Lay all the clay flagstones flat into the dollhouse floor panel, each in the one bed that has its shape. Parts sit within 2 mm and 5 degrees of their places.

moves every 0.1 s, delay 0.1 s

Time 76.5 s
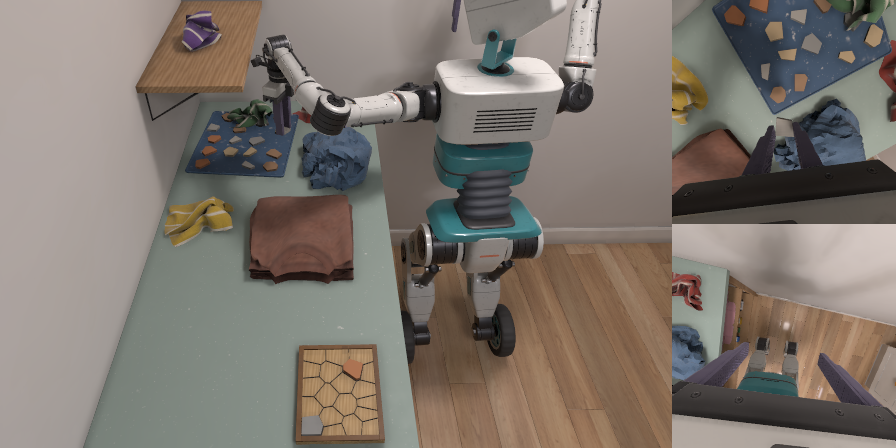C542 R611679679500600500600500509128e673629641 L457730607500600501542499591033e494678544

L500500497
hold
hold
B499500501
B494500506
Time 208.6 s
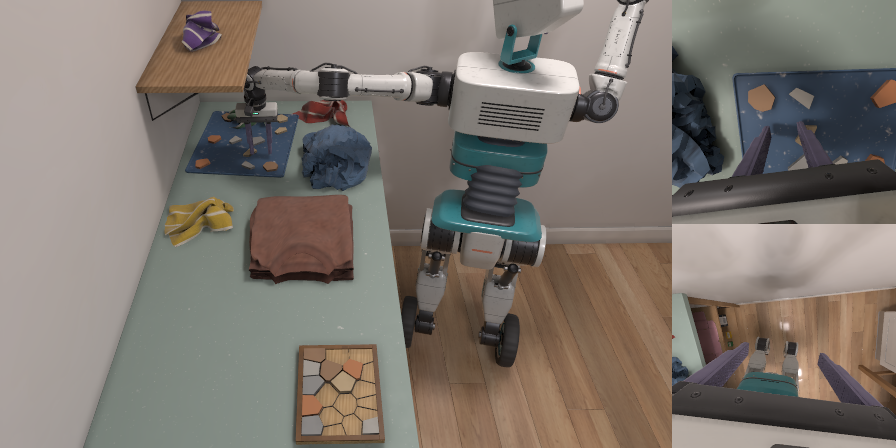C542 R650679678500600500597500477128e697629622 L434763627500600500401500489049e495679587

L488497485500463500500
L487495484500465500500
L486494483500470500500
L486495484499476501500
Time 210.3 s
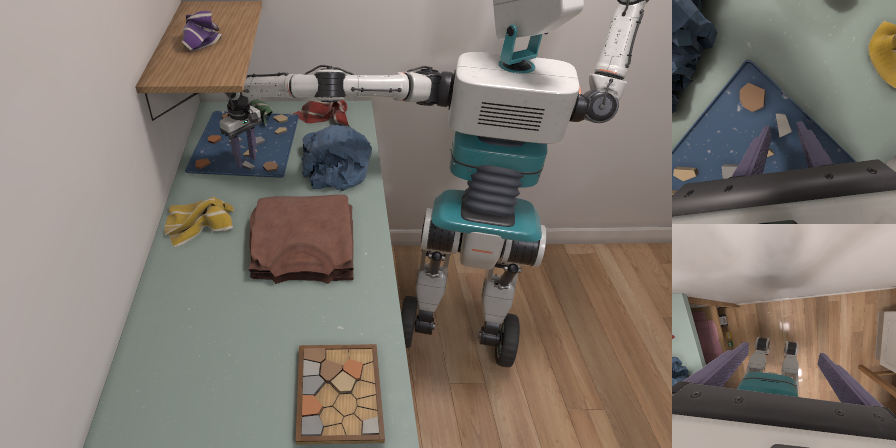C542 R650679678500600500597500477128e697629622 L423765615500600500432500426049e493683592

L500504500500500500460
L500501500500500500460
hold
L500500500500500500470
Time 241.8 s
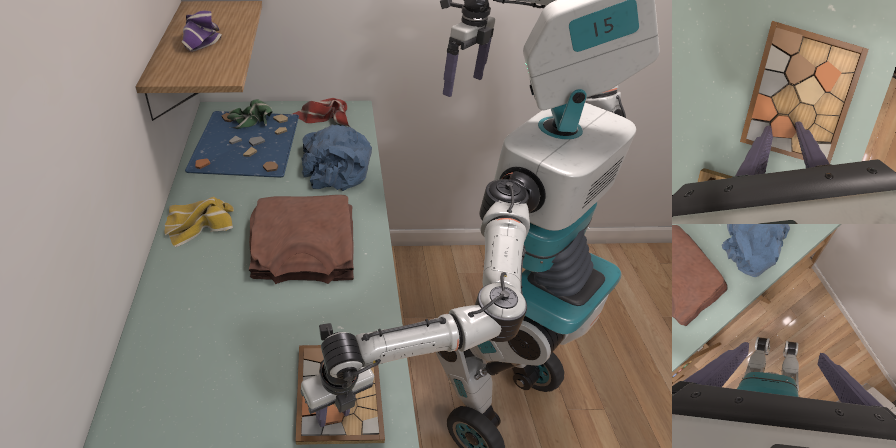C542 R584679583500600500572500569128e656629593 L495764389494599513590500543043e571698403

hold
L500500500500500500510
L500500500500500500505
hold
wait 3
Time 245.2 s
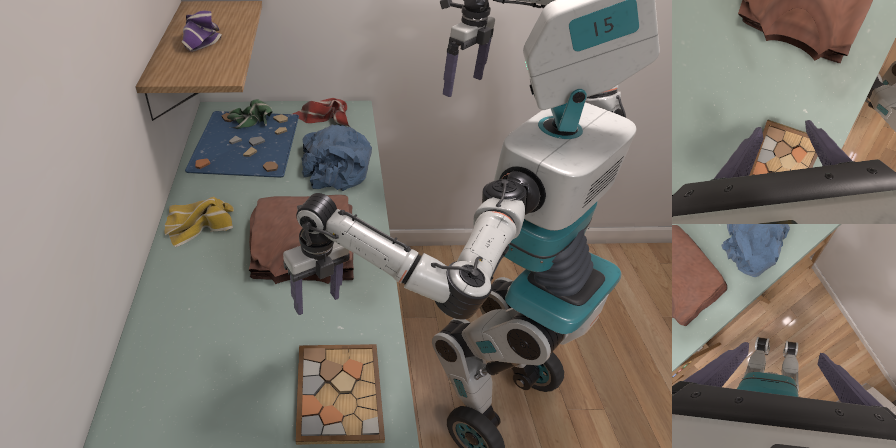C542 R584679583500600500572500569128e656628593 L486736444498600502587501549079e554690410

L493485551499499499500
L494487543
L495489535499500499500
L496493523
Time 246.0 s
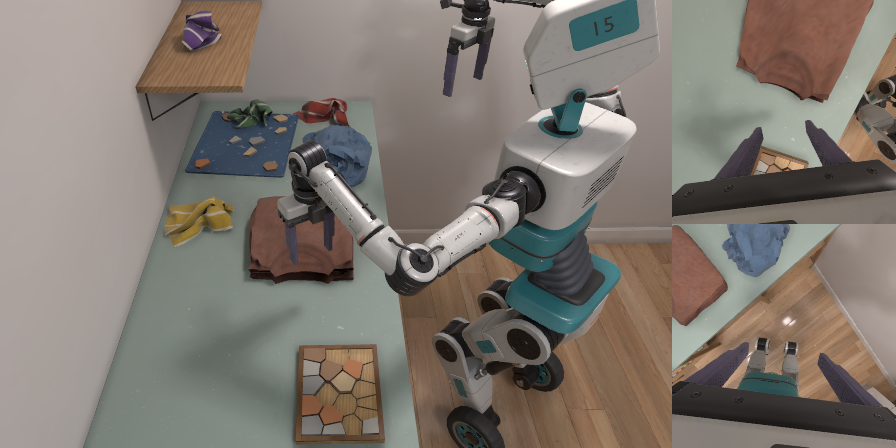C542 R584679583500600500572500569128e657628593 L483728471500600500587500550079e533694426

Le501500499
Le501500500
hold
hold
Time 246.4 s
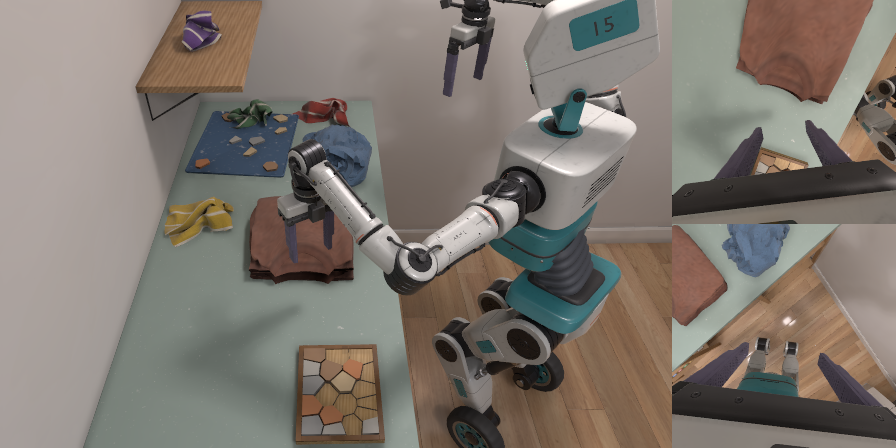C542 R584679583500600500572500569128e657628593 L483728471500600500587500550079e533694427

B502500498
B507500491
B515500480
Le499500501 B525499467
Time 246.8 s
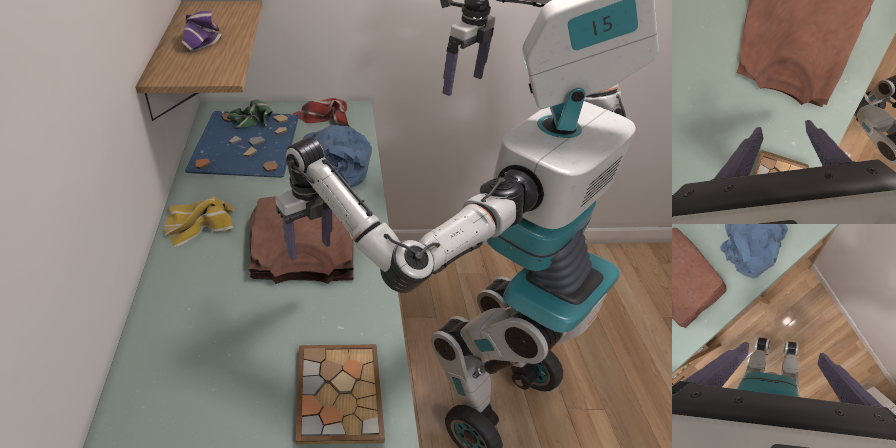C542 R584679585500600500573500568128e657628594 L481728475500600500587500548079e531694429

R500501502 L499501503e499500501 B535498455
Le499500501 B542498445
Le499500501 B548498436
Le499500501 B552497430
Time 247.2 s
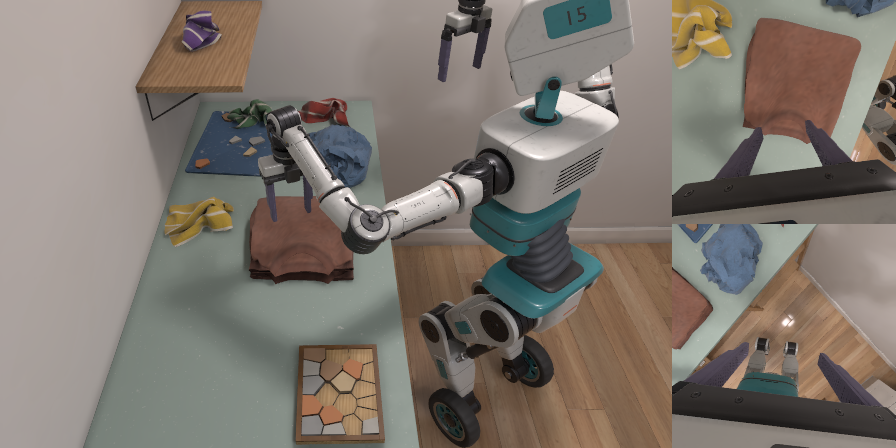C542 R585679606500600500582500557128e658628602 L467728512500600500594500535079e512694455

R500500501 L499497502501500501500e500500501 B555496426
L500495503e500500500 B557496425
L500496502501500501500e501496499 B556496426
Le501496498 B554496429
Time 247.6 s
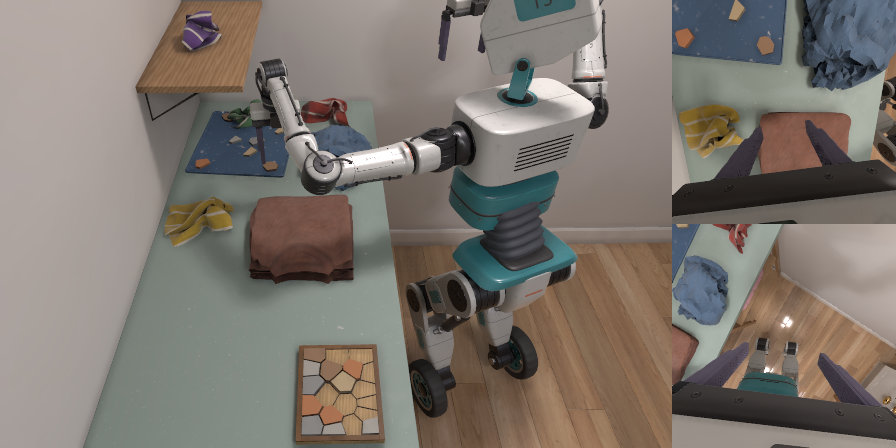C542 R593679636500600500593500537128e663628615 L456727572500600501599500513079e488694504

L501501499 B550497433
L501503498499500500500 B544497440
L500504497 B537498450
B529499461
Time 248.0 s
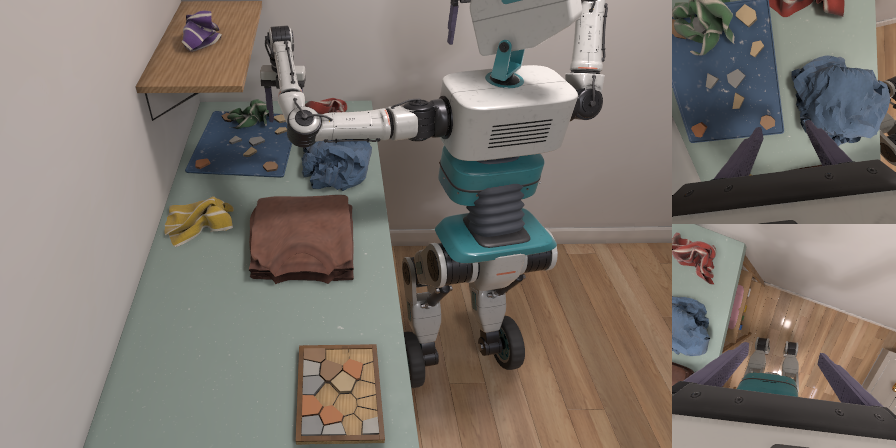C542 R605680660500600500598500518128e671627627 L459728623500600500600500494079e476693553

L500500498500500500500 B520500473
L499499498 B511500486
R499499498 L499499497e500504500
hold
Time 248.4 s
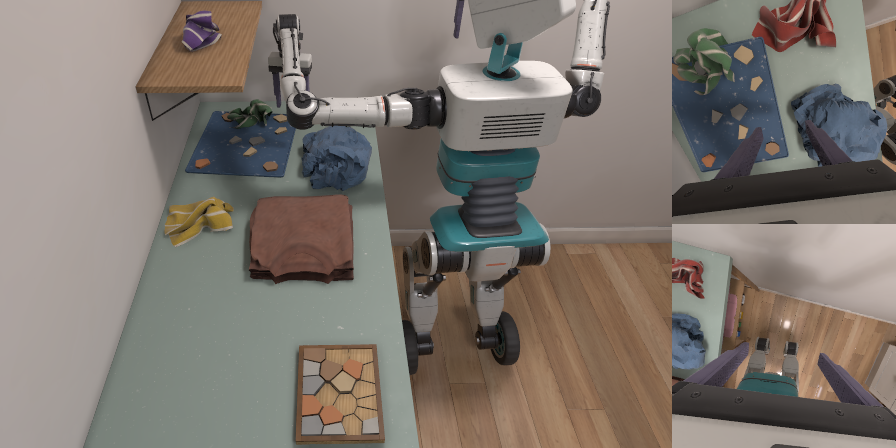C542 R610679668500600500599500511128e675627631 L462728641500600500599500487079e474693574

hold
hold
hold
hold
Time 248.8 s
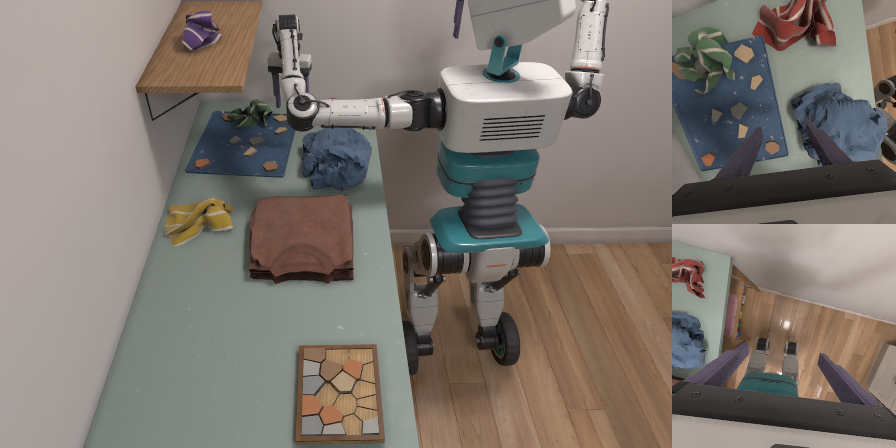C542 R610679667500600500599500511128e674628631 L462728640500600500599500487079e474694574

hold
L496502501
L491503501
L489504502
L488510503
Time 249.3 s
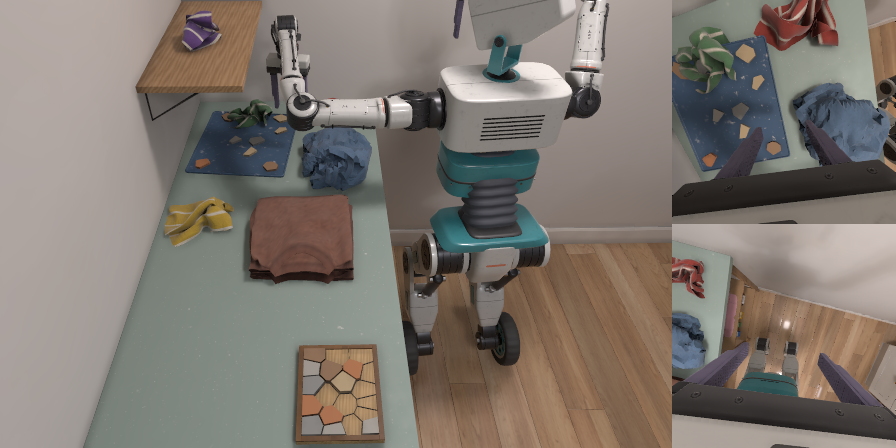C542 R610679667500600500599500511128e674628631 L460728640500600500599500487079e474694574

L486522506
L485535508
L488546510
L488551512
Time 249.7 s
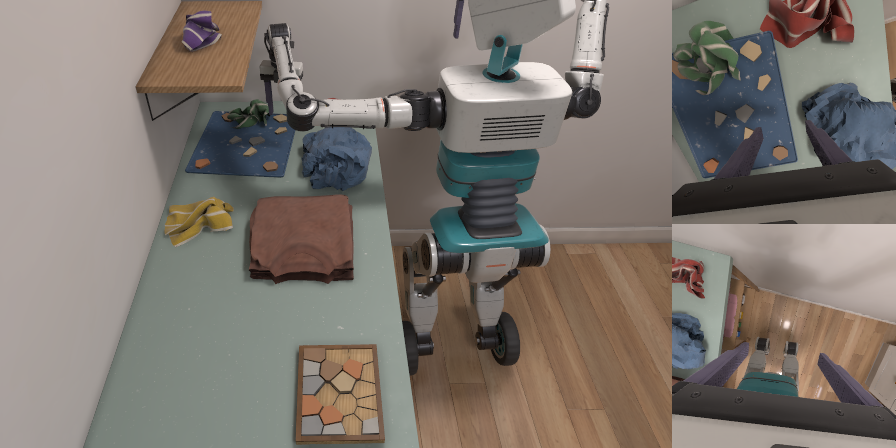C542 R610679667500600500599500511128e674628631 L454738643500600500599500487079e474694575

L482549513
L473539513
Re500500500 L463522512e500517524
L460508509
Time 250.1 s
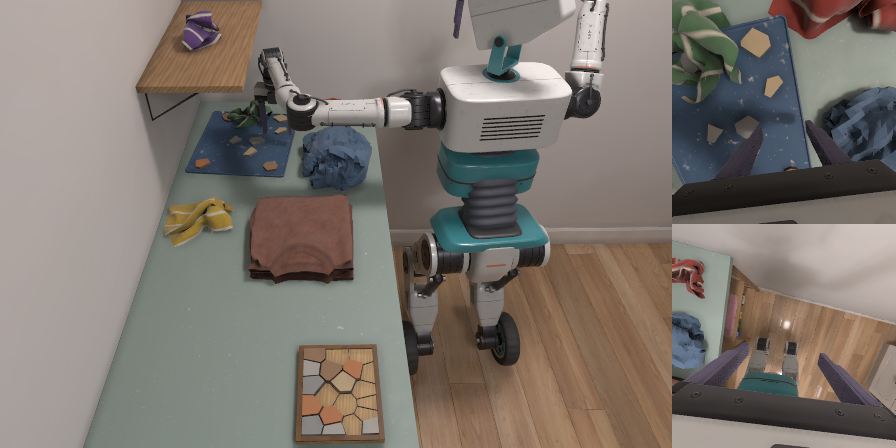C542 R610679667500600500599500511128e674628631 L446758648500600499599500487079e474697579

L464502504
L472499504
L483504502
L491506501
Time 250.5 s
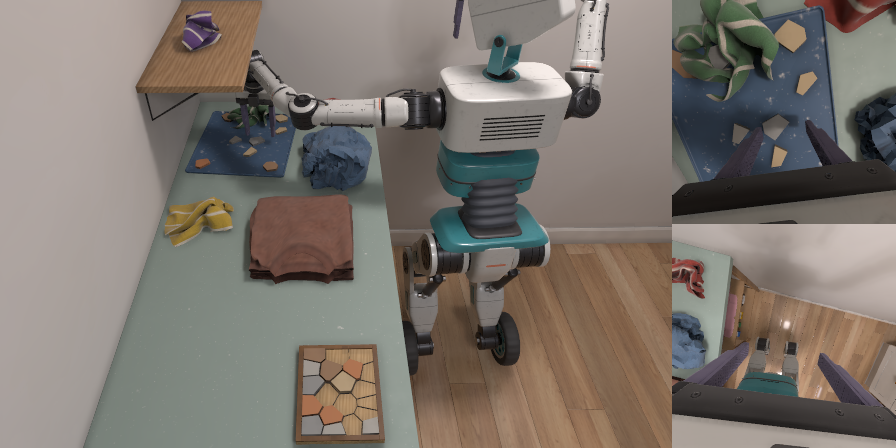C542 R610679667500600500599500511128e674628631 L431760650501600500599499487079e475703591

L496504500
hold
hold
hold
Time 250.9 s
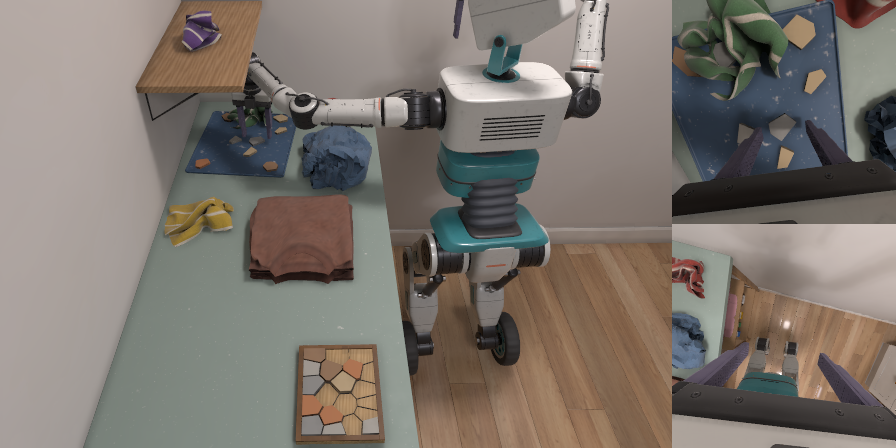C542 R610679667500600500599500511128e674628631 L428762651500600500599500487079e475704593

hold
hold
L500499500
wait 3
L499506500
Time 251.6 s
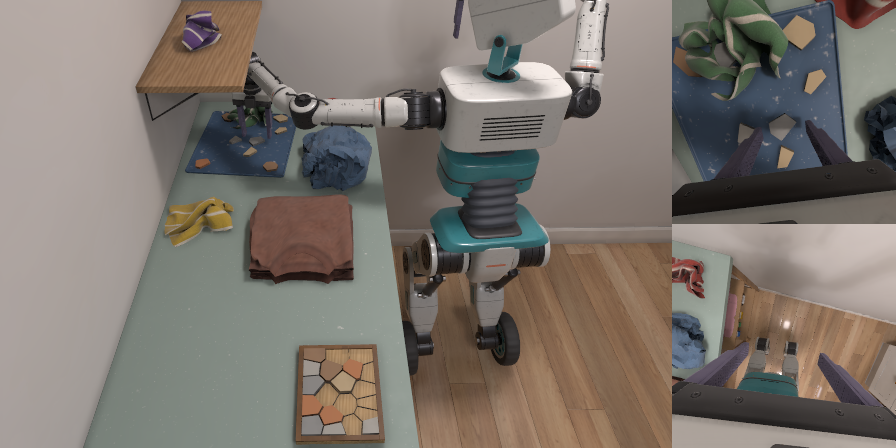C542 R610679667500600500599500511128e674628631 L428762651500600500599500487079e475704593

L498511500500499500500
L499512500
L500509500500499500460
L500505500500500500460
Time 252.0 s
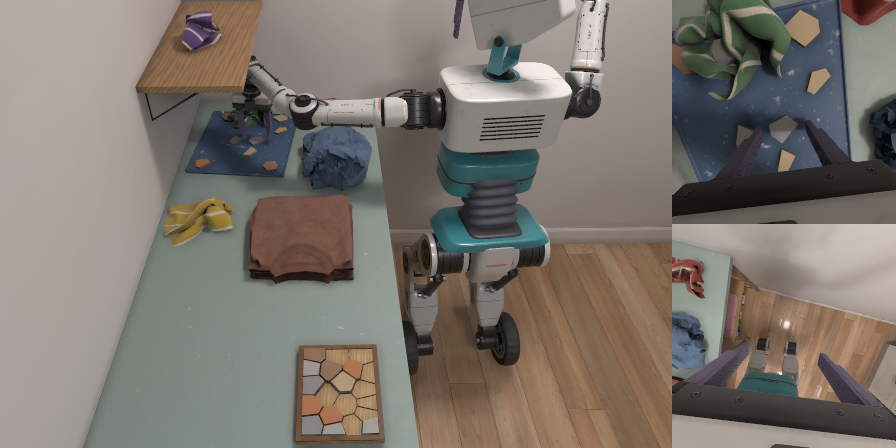C542 R610679667500600500599500511128e674628631 L428766651500600500599500488079e476705593

L500502500501500500460
L500500500501500500460
L500499500500500500460
L500500500500500500490
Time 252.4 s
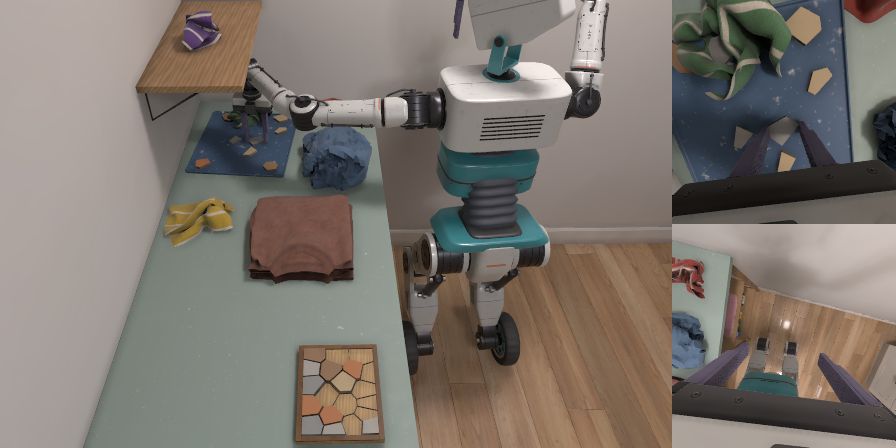C542 R610679667500600500599500511128e674628631 L428767651500600501599500488054e475705592

L500500500500500500490
L500500500500500500490
hold
L500500500
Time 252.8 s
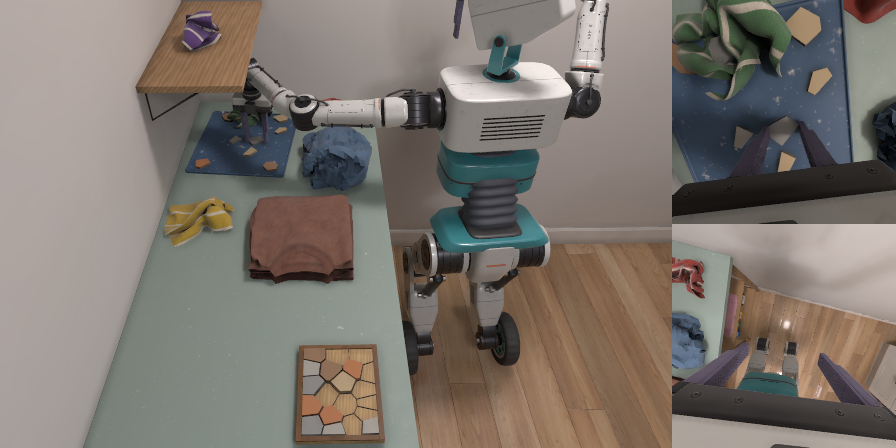C542 R610679667500600500599500511128e674628631 L428767651500600501599500488054e475705592

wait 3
L502494501500497500500
L504490503500493500500
L509494503500484500500
L515501502500474499500
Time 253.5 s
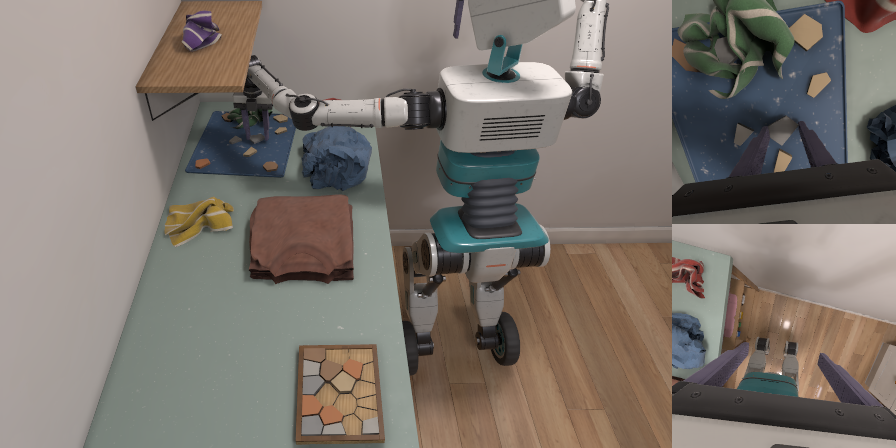C542 R610679667500600500599500511128e674628631 L429764652500600501600500496054e475705592

L520502498500467499500
L523498495500463499500
L524493491500462499500
L525490487500462499500
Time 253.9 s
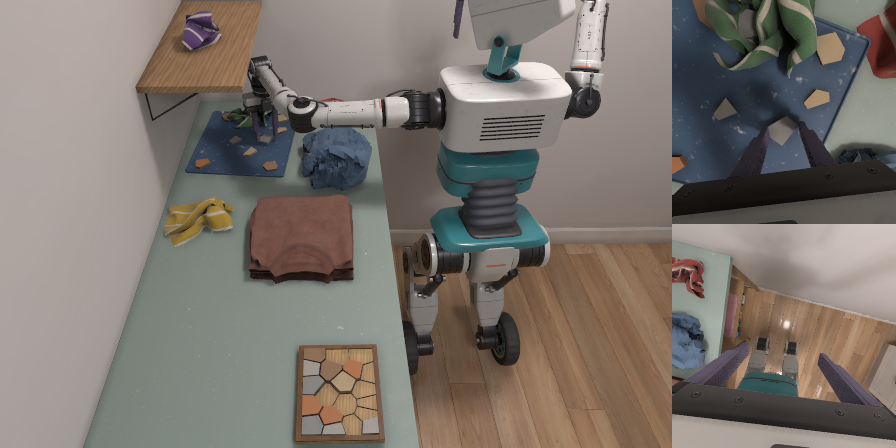C542 R610679667500600500599500511128e674628631 L438764650499600500589500545054e474703585

L525486483500461499500
L525483479500461499500
L524481474500462499500
L523479469500462499500e508470465
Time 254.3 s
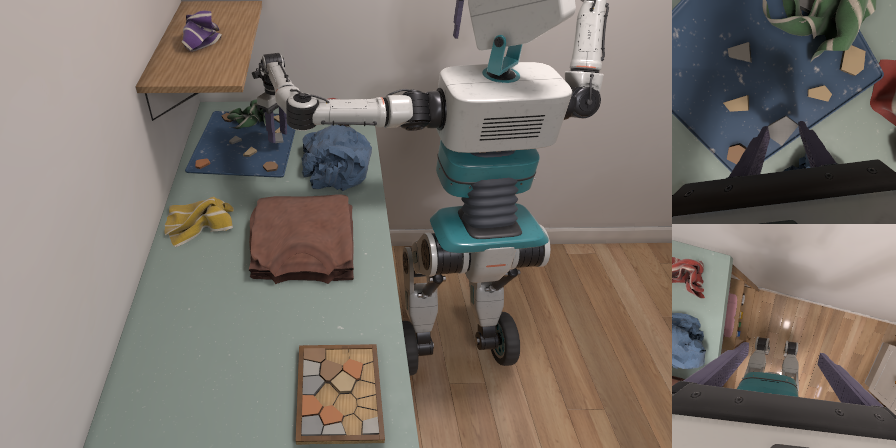C542 R610679667500600500599500511128e674628631 L449758642499600500550500587054e474693573

L522479463500463499500e512470462
L519481458500467499500e517469459
L514485459500476498500e518474464
L509489465500485498500
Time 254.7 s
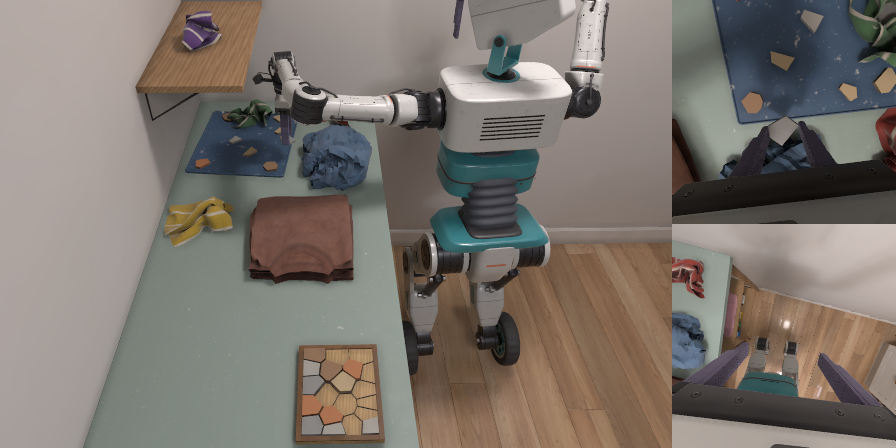C542 R610679667500600500599500511128e674628631 L458750626499600500501500600054e480679556

L505493473500492499500
L503496481499496500500
L502498490
hold
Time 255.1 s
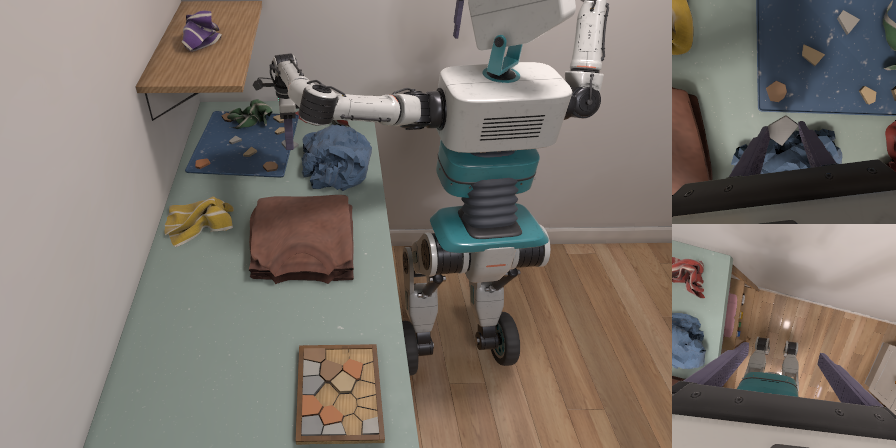C542 R610679667500600500599500511128e674628631 L460747616499600500489500599054e486673546

hold
hold
B498500503
B492500512
B483500524
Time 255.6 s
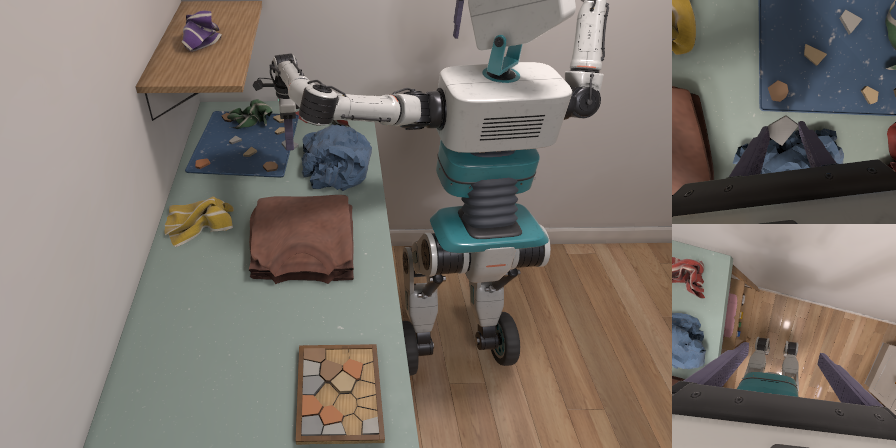C542 R610679667500600500599500511128e674628631 L460747615500600499489501599054e486672545

R499499498 L499500498501500500500 B475499536
L500500497 B467498547
B461498557
L500499499 B456498565
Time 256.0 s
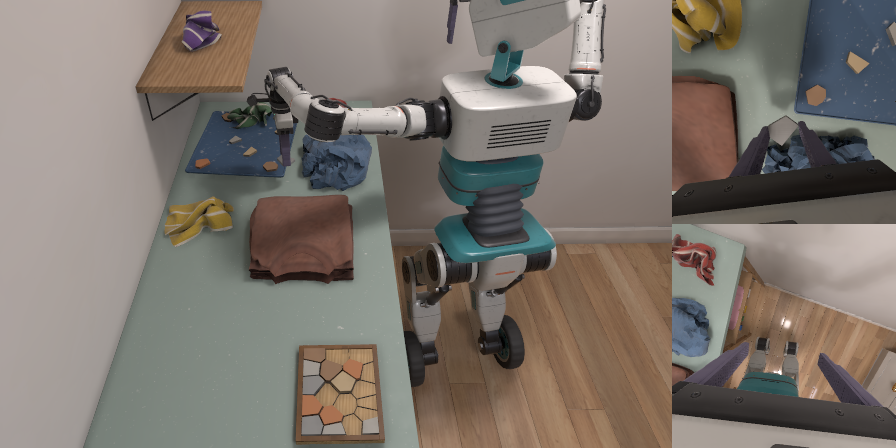C542 R602679656500600500598500522128e669628627 L458747589500600500479500598054e492672522

B452497571
R500500499 L500500499 B449496575
B449496576
R500500500 B450496575
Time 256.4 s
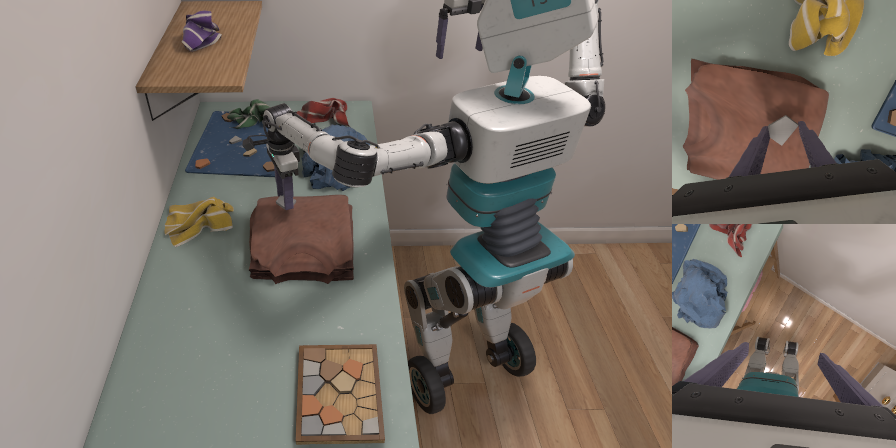C542 R589679632500600500591500542128e661628617 L463747535500600500459500591054e511672477

B451497572
B454497567
B460498560
B466498551
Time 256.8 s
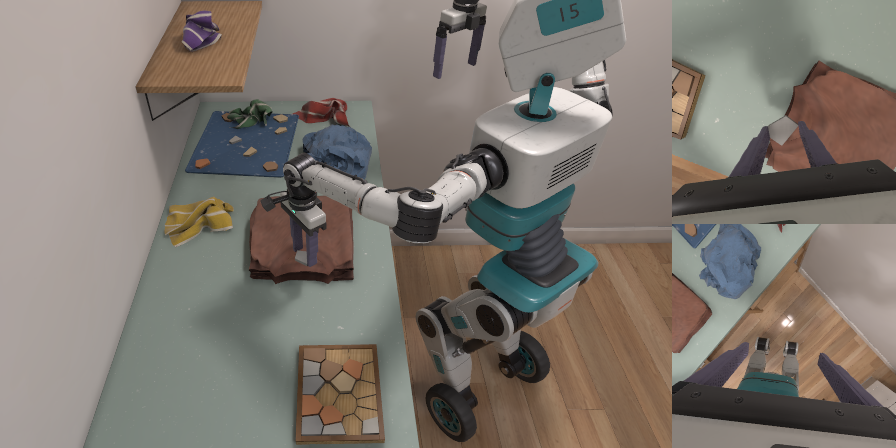C542 R582679604500600500580500561128e655628606 L480747482500600500440500580054e539672436

B473499541
R500500501 L500500501 B480499529
L499500502 B489500516
R501501502
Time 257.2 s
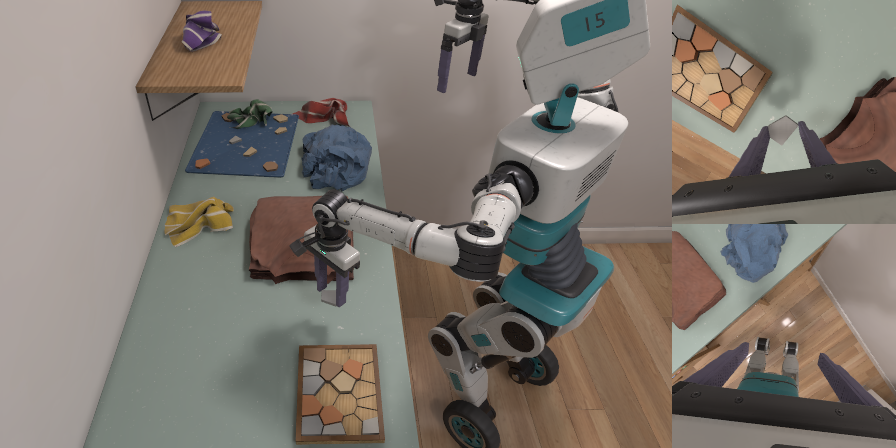C542 R581679587500600500571500570128e653628598 L496747453499600500430499571054e560672415

R500501502 L499500502
hold
hold
hold
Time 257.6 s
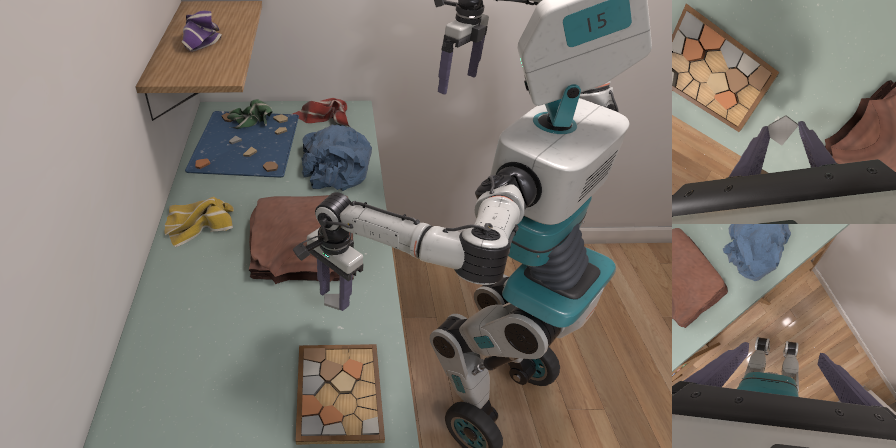C542 R581679587500600500571500571128e653628598 L496747452500600500430500571054e561672414

hold
L501503490
L501506478
L502509466500499500500
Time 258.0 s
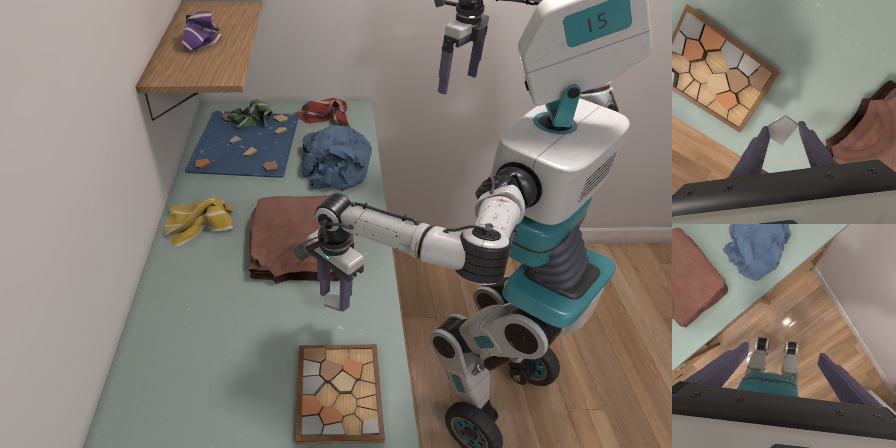C542 R581679586500600500570500571128e653628598 L497748451500600499430500571054e562672414

L502513458500498500500
L502517457500497500500
L502519463
L502520476
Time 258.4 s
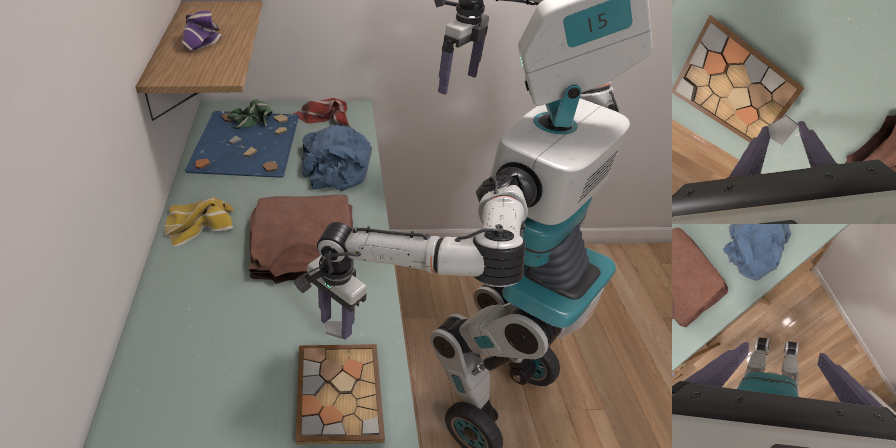C542 R581679586500600500570500571128e653628598 L497753434500600501428500569054e568671412

L501519488
L500514496
L499508499
L500504500
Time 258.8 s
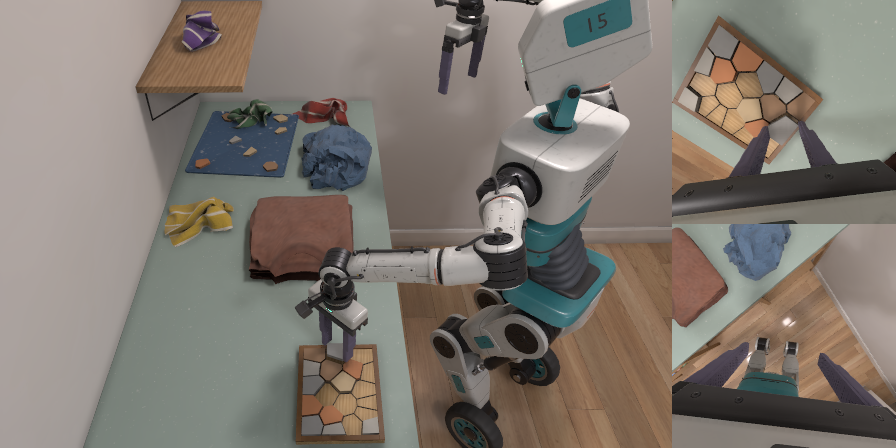C542 R581679586500600500570500571128e653628598 L498761427500600500427500569054e568673411

hold
hold
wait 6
L500501501
hold
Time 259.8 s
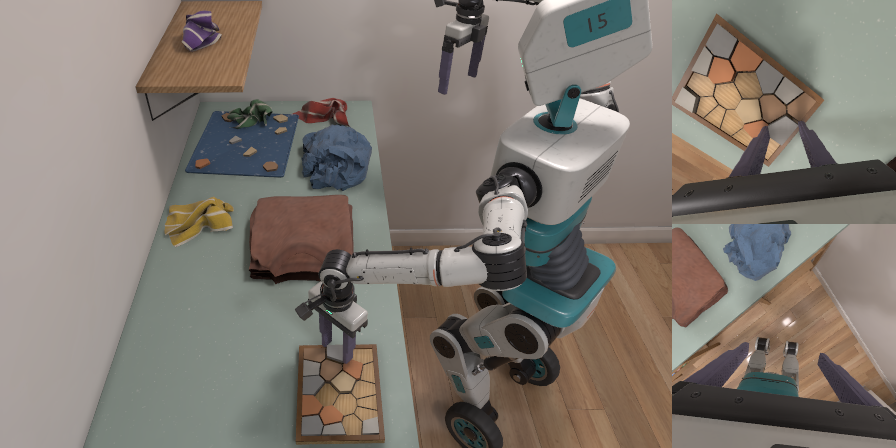C542 R581679586500600500570500571128e653628598 L498762427500600500427500569054e568673411

hold
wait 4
L499501500
L499502501
L499504501
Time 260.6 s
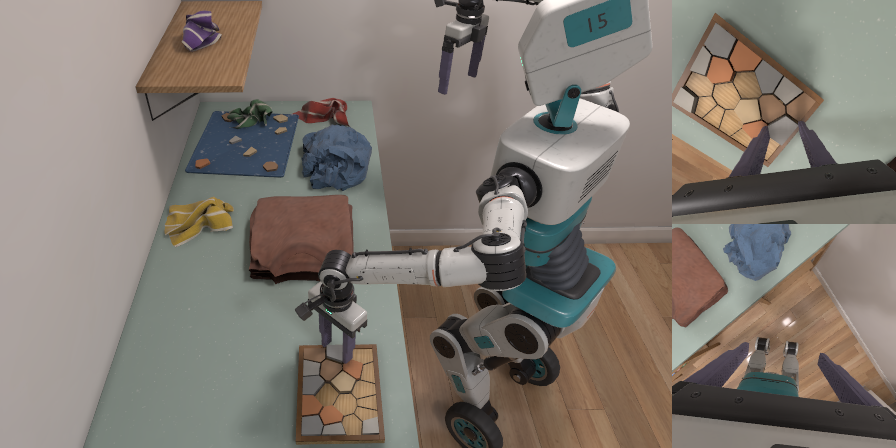C542 R581679586500600500570500571128e653628598 L498763427500600500427500569054e568673411

L500504500
L500503499
hold
L500501500
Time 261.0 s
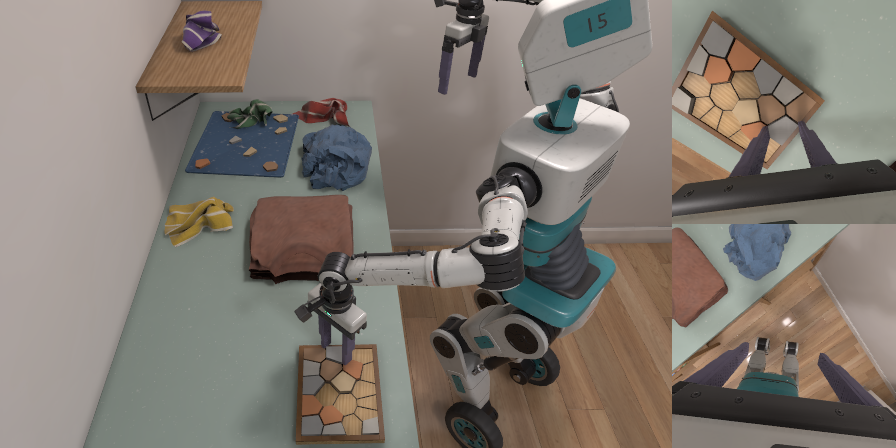C542 R581679586500600500570500571128e653628598 L497764427500600500427500569054e567673411

hold
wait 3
L501500501500499500500
hold
hold
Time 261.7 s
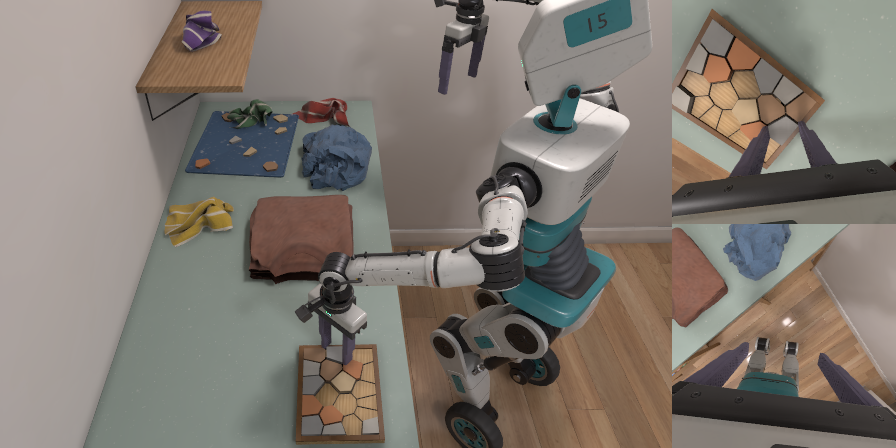C542 R581679586500600500570500571128e653628598 L498764428500600500427500568054e567673411

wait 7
L500500499
L500500499500501500500
hold
hold
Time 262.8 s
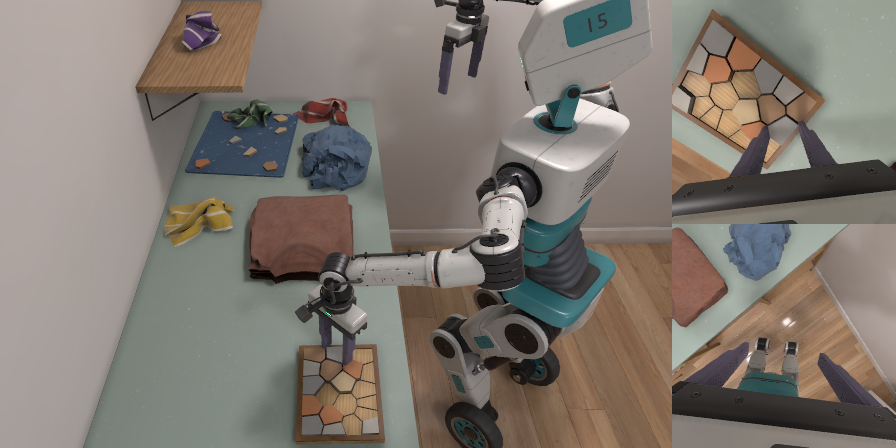C542 R581679586500600500570500571128e653628598 L498764427500600500427500569054e567673411

hold
hold
hold
hold
L500500500500500500510
L500500500500500500505
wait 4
